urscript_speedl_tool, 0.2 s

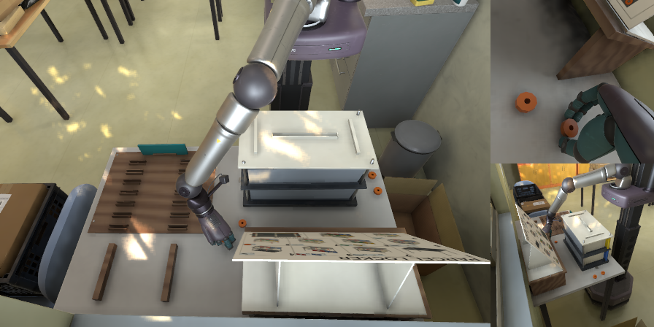R -123 907 342, 0 100 0, 62 0 -79, 29, tips 14 25 124, 23 67 125, 6 70 125, -10 43 56, -22 42 51. Base. Camera 917, -5 82 57, 100 6 0

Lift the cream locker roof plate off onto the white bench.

speedl(in_tool([0.000, 0.000, 0.000, 0.00, 0.00, 0.00]), a=5)
rq_move(176)
set_thumb([0.000, 0.000, 0.000])
set_index([0.001, 0.006, 0.000])
set_middle([0.000, 0.000, 0.000])
set_ring([0.002, -0.012, 0.021])
set_little([0.002, -0.013, 0.024])
set_base([0.000, 0.000, 0.00])
